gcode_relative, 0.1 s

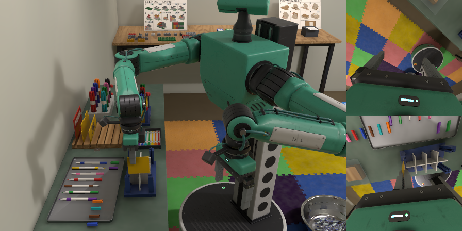R 586 155 160, 0 0 -100, -40 -92 0, 3. L 436 516 250, 0 0 -100, 0 -100 0, 110. Base. Camera 880 1067 850, -39 -79 -48, -90 44 0

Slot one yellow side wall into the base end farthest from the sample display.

T1 G91 G1 X0.3 Y-0.5 Z-3.9 A0.1 B0.2 C0.0 S0.0
